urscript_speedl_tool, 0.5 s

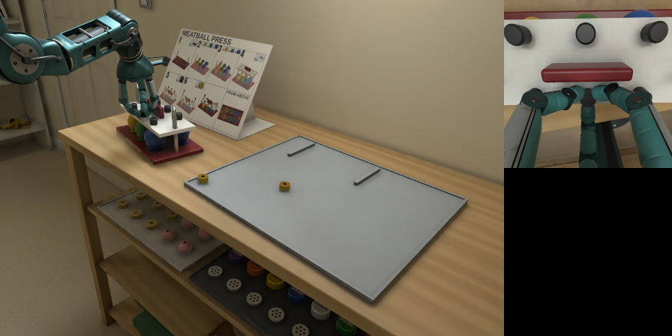R -291 363 1009, 8 100 5, 11 4 -99, 13, tips 0 -14 151, 12 7 152, -14 8 151. Base. Camera 468, 2 47 88, 100 -3 0

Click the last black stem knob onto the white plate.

speedl(in_tool([-0.001, 0.000, 0.016, 0.00, 0.00, 0.00]), a=5)
rq_move(224)
set_thumb([0.000, 0.000, 0.000])
set_index([0.000, 0.000, 0.000])
set_middle([0.000, 0.000, 0.000])
set_base([0.000, 0.000, 0.000])
